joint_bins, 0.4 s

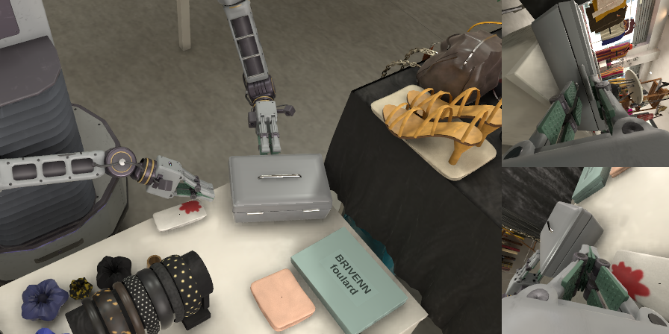R joints 43 -7 -89 68 -4 -25 124, 486 367 52, 47 76 -45, 7 -54 -84, 0. L joints 41 80 -108 73 -120 -69 109, 454 580 57, 89 -46 -8, 7 -3 100, 26. Torso joints 22. Camera 1185 -17 1096, -52 38 -76, 54 84 6

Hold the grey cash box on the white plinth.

128 128 128 129 129 127 127 0 128 129 128 129 128 128 128 59 128
